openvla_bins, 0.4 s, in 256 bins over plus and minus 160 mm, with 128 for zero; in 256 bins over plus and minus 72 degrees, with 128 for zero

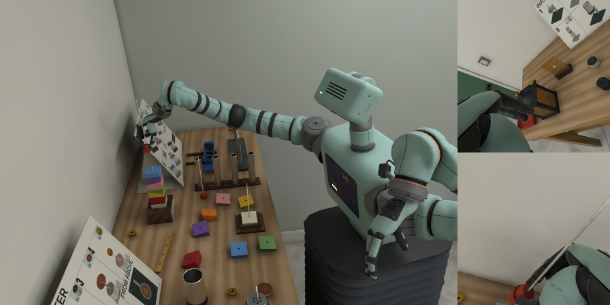R -275 -26 1297, 0 97 22, -94 -8 34, 8, tips 13 25 104, 13 54 105, 6 38 52. L 289 193 700, 22 93 31, 81 -35 47, 81, tips 13 10 103, 18 -89 104, 3 -90 105. Base. Camera 1748, -9 -88 -47

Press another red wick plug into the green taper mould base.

128 128 128 128 128 128 0 128 128 128 128 128 128 128 128 128 128 128 128 128 128 128 255 128 128 128 128 128 128 128 128 128 128 128 127
